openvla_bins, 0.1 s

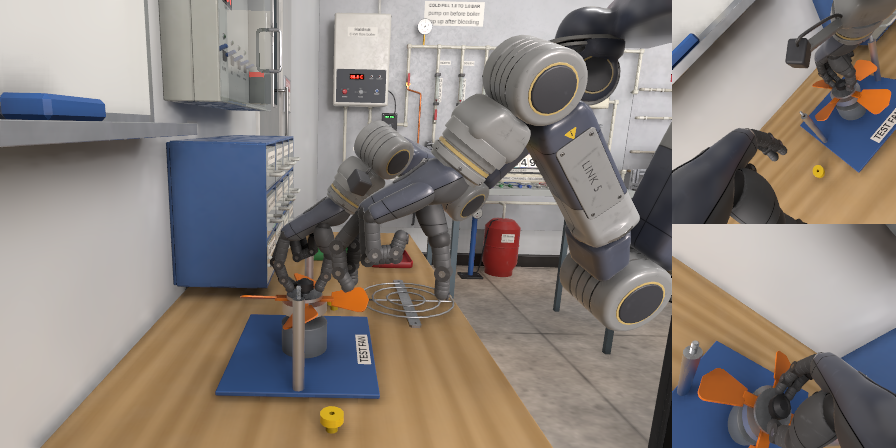R -48 92 722, -2 98 20, -99 -4 11, 30, tips 15 25 123, 24 69 124, 6 70 125, -10 42 56, -22 42 51. L 63 62 497, -3 98 21, 96 8 -26, 84, tips 15 3 125, 24 -96 126, 6 -96 125, -10 -40 66, -21 -39 59. Base. Camera 359, 2 -98 -21

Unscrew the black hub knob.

128 128 128 127 173 137 86 128 127 129 128 129 129 128 129 128 128 128 130 128 128 129 128 128 128 128 128 128 223 128 128 128 128 128 128 128 128 128 128 128 128 128 128 128 128 128 128
